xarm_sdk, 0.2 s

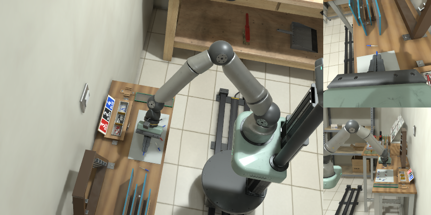R 549 209 59, 7 68 -73, 99 -10 0, 1. Camera 445 942 1659, 4 -52 -86, -98 -17 6
arm.set_servo_cartesian([549.3, 208.6, 59.3, -179.9, -42.8, 84.0])
arm.set_gripper_position(8)

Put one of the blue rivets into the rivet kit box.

arm.set_servo_cartesian([581.7, 162.1, 61.2, -179.9, -42.9, 85.6])
arm.set_gripper_position(1)
